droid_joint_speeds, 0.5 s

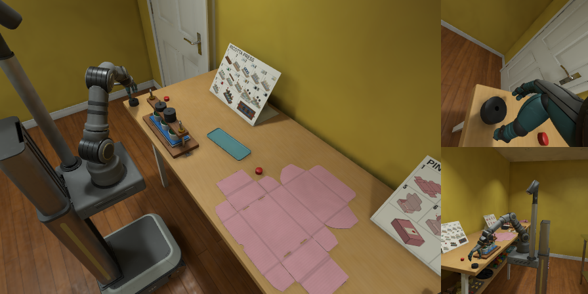R joints -39 30 21 94 -30 23 25, 357 453 949, 0 -1 -100, 60 80 -1, 68, tips 13 -1 104, 20 80 106, 6 80 106. Torso joints 539. Base. Camera 47 -860 1780, 40 58 -71, 82 -57 0

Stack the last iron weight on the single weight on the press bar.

[-0.06, 0.07, -0.05, -0.02, -0.04, -0.05, 0.06, 0.15, 0.000, 0.000, 0.000, 0.000, 0.000, 0.000, 0.000, 0.000, 0.000, 0.000, 0.000, 0.000, 0.000]
